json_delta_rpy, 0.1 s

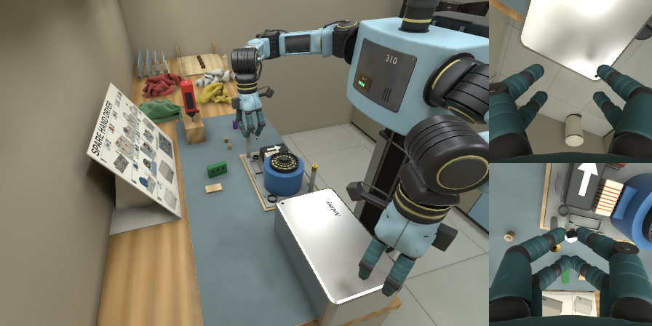R 448 -120 991, -1 14 -99, -25 96 14, 7, tips 19 -11 130, 19 12 131, -19 5 128, -19 -5 128. L 383 416 1042, 0 0 -100, -87 -49 0, 58, tips 18 37 131, 19 -37 131, -19 -37 131, -19 37 131. Base. Camera 656 580 1440, -20 -76 -62, -96 28 -3

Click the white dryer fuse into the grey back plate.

{"right": {"position": {"x": -0.1, "y": 0.2, "z": -5.9}, "rotation": {"roll": 0.5, "pitch": 0.0, "yaw": 0.0}, "grip": 0.00}}
